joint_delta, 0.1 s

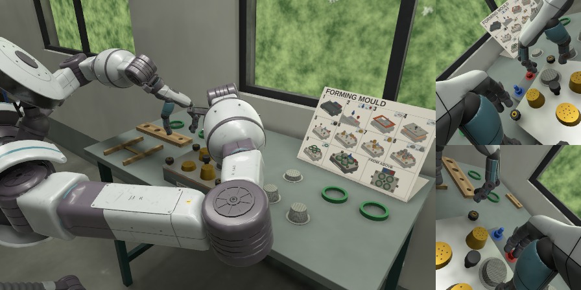R joints 135 62 -85 118 88 -64 19, 694 -178 988, 2 -1 -100, 76 64 1, 62, tips 21 17 154, 33 99 155, 9 99 155. L joints 141 42 -84 125 76 -80 65, 638 12 1025, -1 0 -100, -94 35 1, 64, tips 21 -16 153, 34 -100 155, 9 -101 155. Torso joints 278. Base. Camera 37 -964 1511, 56 70 -44, 78 -63 -3

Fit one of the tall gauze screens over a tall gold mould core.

R513539515477551481432502t500499500i500501500m500501500 L492418491453471497535501t500500500i500500500m500500500 T502 B500500500
